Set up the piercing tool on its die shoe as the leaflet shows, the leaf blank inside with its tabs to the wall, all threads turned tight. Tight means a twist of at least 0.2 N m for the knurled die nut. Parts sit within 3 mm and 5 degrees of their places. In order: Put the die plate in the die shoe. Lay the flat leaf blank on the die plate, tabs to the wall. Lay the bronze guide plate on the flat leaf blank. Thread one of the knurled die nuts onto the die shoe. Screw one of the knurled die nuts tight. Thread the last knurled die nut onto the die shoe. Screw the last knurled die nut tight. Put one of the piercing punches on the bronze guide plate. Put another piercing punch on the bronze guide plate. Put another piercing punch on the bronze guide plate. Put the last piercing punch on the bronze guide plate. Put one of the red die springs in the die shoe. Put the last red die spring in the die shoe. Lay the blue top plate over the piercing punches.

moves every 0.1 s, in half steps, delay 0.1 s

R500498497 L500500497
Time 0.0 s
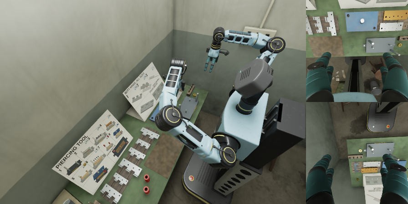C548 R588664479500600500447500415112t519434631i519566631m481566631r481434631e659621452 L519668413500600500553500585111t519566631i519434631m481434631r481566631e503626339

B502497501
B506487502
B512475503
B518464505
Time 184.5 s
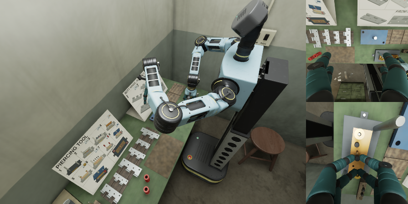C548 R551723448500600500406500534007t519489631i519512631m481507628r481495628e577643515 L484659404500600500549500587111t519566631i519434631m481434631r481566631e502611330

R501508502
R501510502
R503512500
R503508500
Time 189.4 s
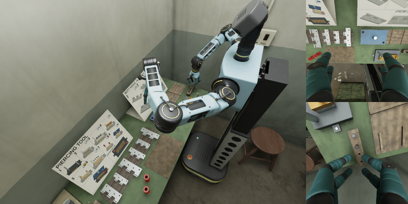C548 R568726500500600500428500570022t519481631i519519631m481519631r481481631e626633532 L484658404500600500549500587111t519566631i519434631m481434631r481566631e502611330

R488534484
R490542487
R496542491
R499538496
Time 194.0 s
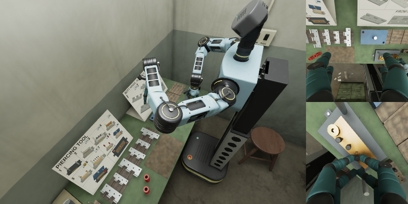C548 R557725451500600500466500594007t519489630i519512630m481506628r481494628e584647519 L484659404500600500549500587111t519566631i519434631m481434631r481566631e502611330

hold
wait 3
R502504499
R502508499498498501500
R502512499
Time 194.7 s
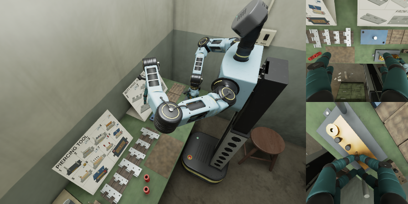C548 R557726451500600500466500594007t519489630i519512630m481506628r481494628e585648518 L484659404500600500549500587111t519566631i519434631m481434631r481566631e502611330

R503512498
Rt500507498i500488494
R502504499
hold
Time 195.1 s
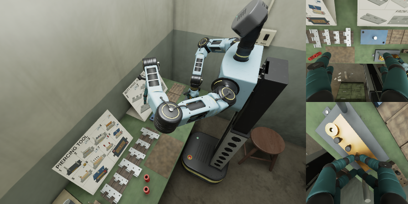C548 R557728451500600499465500594007t519489630i519512630m481506628r481494628e585649518 L484659404500600500549500587111t519566631i519434631m481434631r481566631e502611330

hold
hold
Rt500504499i500494498m500498499r500502499
Rt500500499i500500501m500501500r500501500
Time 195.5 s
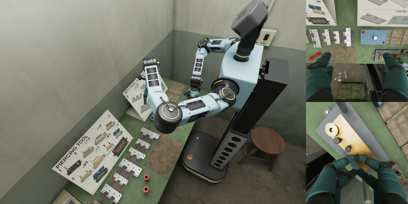C548 R557728451500600499465501594007t519488631i519511630m481506628r481494628e585649518 L484659404500600500549500587111t519566631i519434631m481434631r481566631e502611330

Rt500498500i500502500m500502500r500498500
Rt500496500i500503500m500503500r500497500
Rt500497500r500497500
hold
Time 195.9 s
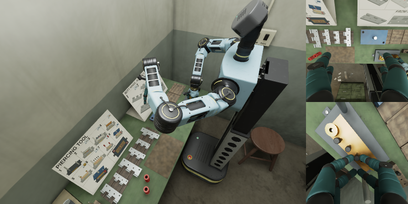C548 R557728451500600499465500594011t519486631i519513630m481508628r481492628e585649518 L484659404500600500549500587111t519566631i519434631m481434631r481566631e502611330

Rt500499500i500501500m500504502r500496502
Rt500499500i500502500m500505502r500494502
R503492500m500506502r500494502
R503480500m500505502
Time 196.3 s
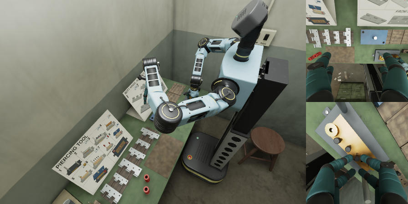C548 R557728451500600499465500594015t519484631i519515630m481512629r481488629e585649518 L484659404500600500549500587111t519566631i519434631m481434631r481566631e502611330

R503462508500506500500r500497501
R507440520500518500500
R513432543500538500500t500497501i500503501m500503501r500497501
R519438568500560500500t500497500m500503500
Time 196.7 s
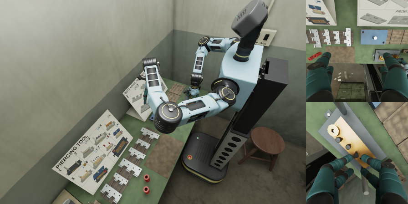C548 R557723452500600499468501595017t519483631i519516630m481516631r481484630e586646520 L484659404500600500549500587111t519566631i519434631m481434631r481566631e502611330

R522454579500568497500t500498500
R520472573500562497500i500501500r500498500
R516484561502550499500r500499500
R515490549502542499500
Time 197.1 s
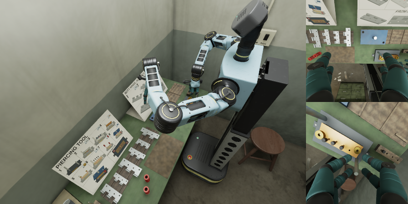C548 R560714463500600499502501600022t519481631i519519631m481519631r481482631e599641527 L484658404500600500549500587111t519566631i519434631m481434631r481566631e502611330

R514498555502548499500
R518508569500562500500e572482515
R521528577500568500500
R522552571500560500500
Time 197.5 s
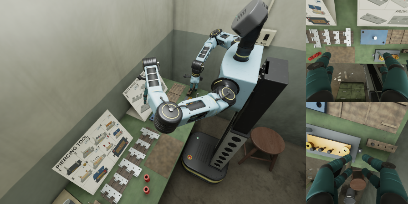C548 R562714473500600499530501595022t519481631i519519631m481519631r481481631e609639530 L484659404500600500549500587111t519566631i519434631m481434631r481566631e502611330

R516564551502544499500
R509560528
R504542512
hold
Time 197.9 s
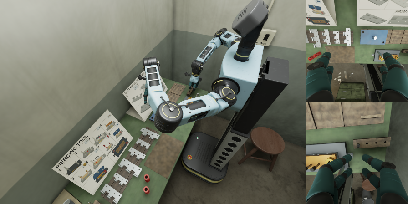C548 R565723483500600499556501583022t519481631i519519631m481519631r481481631e617639531 L485658404500600500549500587111t519566631i519434631m481434631r481566631e502611330

R502508499
hold
hold
hold
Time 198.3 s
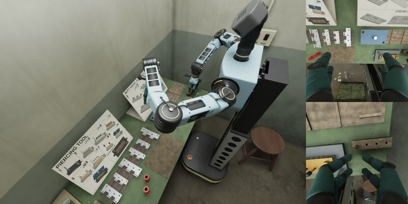C548 R565725483500600499557500582022t519481631i519519631m481519631r481481631e617641531 L484659404500600500549500587111t519566631i519434631m481434631r481566631e502611330

R498506501500502500500
R495514504
R490526507
R487534510
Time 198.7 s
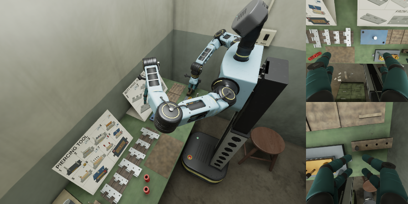C548 R564727484500600500557500582022t519481631i519519631m481519631r481481631e616641530 L484659404500600500549500587111t519566631i519434631m481434631r481566631e502611330

R489540509501500502500
R494542505
R498538501
R500528500
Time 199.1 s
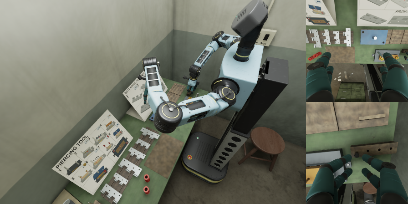C548 R562734485500600500557500582022t519481631i519519631m481519631r481481631e614644530 L484659404500600500549500587111t519566631i519434631m481434631r481566631e502611330

R503518500
R502508499
hold
hold
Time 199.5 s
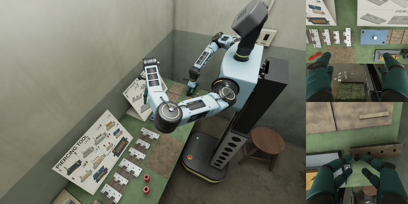C548 R562737485500600500557500582022t519481631i519519631m481519631r481481631e613645529 L484658404500600500549500587111t519566631i519434631m481434631r481566631e502611330

hold
Rt500505500i500495500m500495500r500505500
hold
Rt500505500i500495500r500505500
Rt500504500i500495500m500495500r500504500
Rt500503499i500495499m500496499r500505499
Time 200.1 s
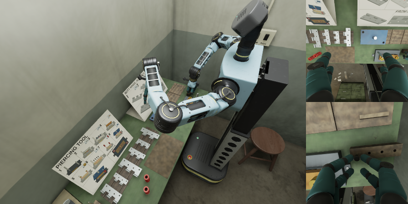C548 R562737485500600500557500582013t519486631i519515631m481515631r481485631e613645529 L484659404500600500549500587111t519566631i519434631m481434631r481566631e502611330

Rt500502500i500498500m500497500r500502500
Rt500503499i500496498m500497499r500504498
Rt500506498i500491496m500493497r500508497
Rt500508496i500487494m500490495r500511495
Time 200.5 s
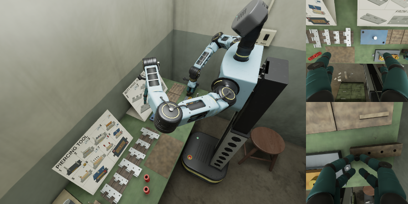C548 R562737485500600500557500582009t519487631i519513631m481511631r481489631e613645529 L484659404500600500549500587111t519566631i519434631m481434631r481566631e502611330

Ri500488495
R502492499t500508497i500487495m500493497r500507497
R502482499
R502462496500502500500
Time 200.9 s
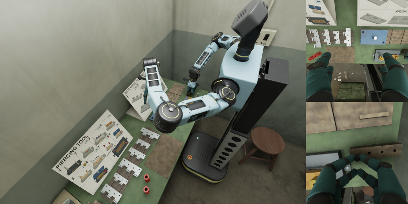C548 R562737485500600500557500582007t519489630i519512630m481507628r481494628e613645529 L484659404500600500549500587111t519566631i519434631m481434631r481566631e502611330

R502436493500504500500
R500418480500514500500
R498412461500526500500e489476506
R495420444500536500500
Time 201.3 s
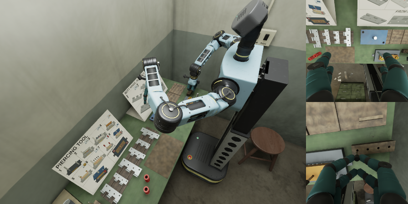C548 R562728484500600500559500580007t519489630i519511631m481507628r481494628e615642530 L484659404500600500549500587111t519566631i519434631m481434631r481566631e502611330

R493436432500542500500
R492452430499542498500
R494468436499540498500
R496478445499536498500
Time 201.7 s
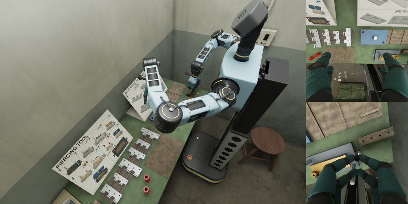C548 R561716474499600500575500566007t519489630i519511631m481507628r481494628e609641530 L484659404500600500549500587111t519566631i519434631m481434631r481566631e502611330

R497484457500530500500
R497488457500528500500
R496490448500532500500
R494496436498540501500
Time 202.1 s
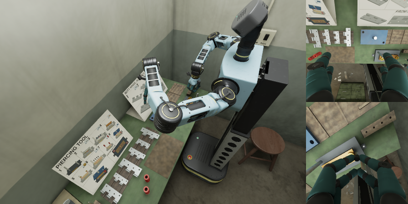C548 R560713466500600500587500550007t519489630i519511631m481507628r481494628e602644528 L484659404500600500549500587111t519566631i519434631m481434631r481566631e502611330

R492504430498544501500
R493524435498542501500
R495546444500536500500
R497558460500526500500
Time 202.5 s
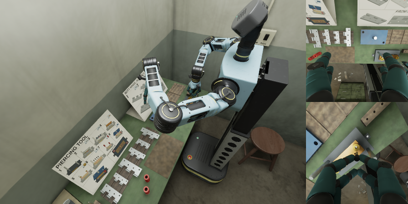C548 R558714455500600500596500529007t519489630i519511631m481507628r481494628e594650522 L484659404500600500549500587111t519566631i519434631m481434631r481566631e502611330

R500554477e486526478
R503536490
R503518498
hold
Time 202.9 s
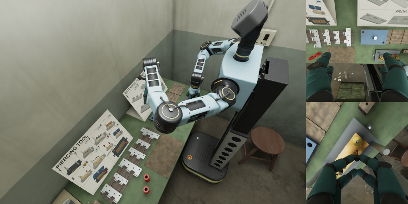C548 R557722450500600500598500518007t519489630i519511631m481507628r481494628e590655518 L484659404500600500549500587111t519566631i519434631m481434631r481566631e502610330

hold
hold
R503500500
R503502500
R503506500
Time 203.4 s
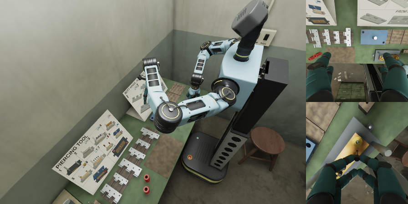C548 R558723450500600500598500518007t519489630i519511631m481507628r481494628e590655518 L484659404500600500549500587111t519566631i519434631m481434631r481566631e502610330

R503508500
R503510500
R503510500
R503508500
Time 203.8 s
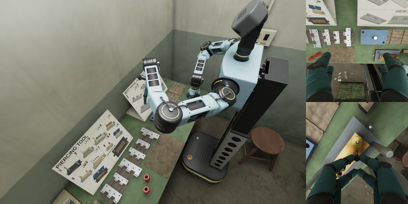C548 R558725450500600500598500518007t519489630i519511631m481507628r481494628e591656518 L484659404500600500549500587111t519566631i519434631m481434631r481566631e502610330

hold
hold
hold
R503504500
R503508500
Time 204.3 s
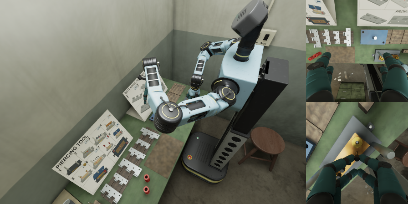C548 R558726450500600500598500518007t519489630i519511631m481507628r481494628e591656518 L484659404500600500549500587111t519566631i519434631m481434631r481566631e502610330

R503512500502502499500
R500512500
R500508500
hold
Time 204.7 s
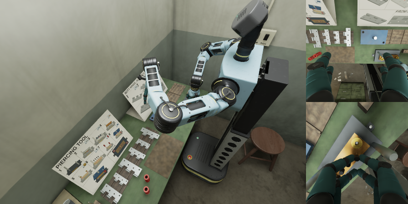C548 R558728450500600500599500517007t518489630i519511631m481507628r481494628e591657517 L484659404500600500549500587111t519566631i519434631m481434631r481566631e502610330

hold
R503500500
hold
hold
hold
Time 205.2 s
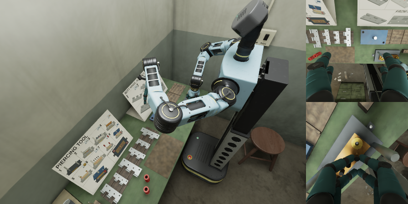C548 R558728450500600500599500517007t518489630i519511631m481507628r481494628e591657517 L484659404500600500549500587111t519566631i519434631m481434631r481566631e502610330

Rt500506498i500490496m500495498r500505498
Rt500502499i500497499m500498499r500502499
Rt500499500i500501500m500501500r500499500
Rt500497500i500503500m500503500r500497500
Rt500496500i500503500m500504500r500496500
Rm500503500
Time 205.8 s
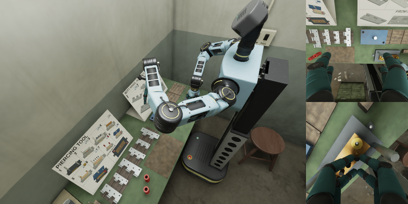C548 R558728450500600500599500517011t518487631i519513631m481508629r481493629e591657517 L484659404500600500549500587111t519566631i519434631m481434631r481566631e502610330

Ri500502500m500504501r500495501
Ri500502500m500505502r500494502
R502498499m500505502r500494502 L503500498t500494500i500506500m500506500r500494500
R502488499t500499500 L503504490t500488500i500512500m500512500r500488500
